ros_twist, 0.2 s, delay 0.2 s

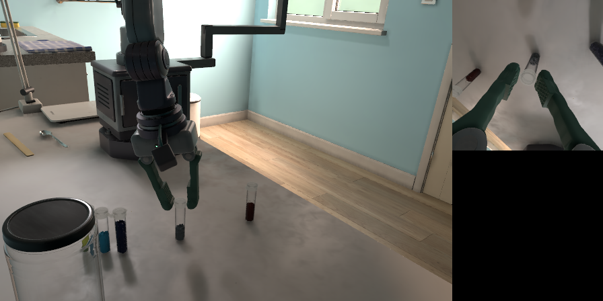R 423 -132 79, 4 19 -98, -66 -73 -17, 23. Camera 868 -379 371, -74 55 -38, 58 81 4

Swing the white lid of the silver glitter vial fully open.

twist: {linear: {x: 0.000, y: 0.000, z: 0.000}, angular: {x: 0.00, y: 0.00, z: 0.00}}
gripper: {position: 0.017}
